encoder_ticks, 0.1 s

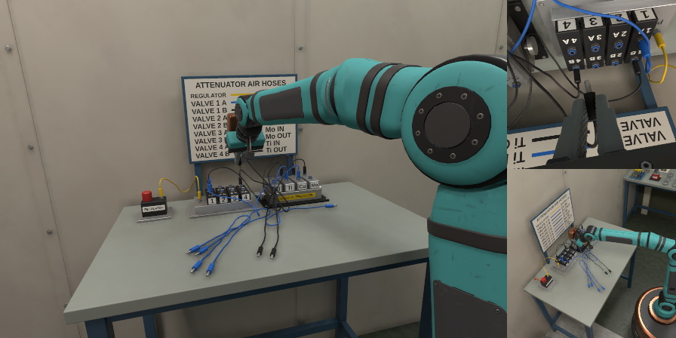R joints -8 2 93 -5 42 6, 825 90 189, 68 3 -73, -7 100 -2, 11. Camera -80 308 380, 93 -27 -24, -29 -96 -4
1961,2069,3102,1993,2530,2114,11

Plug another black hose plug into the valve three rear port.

1935,2134,3071,1832,2410,2315,0
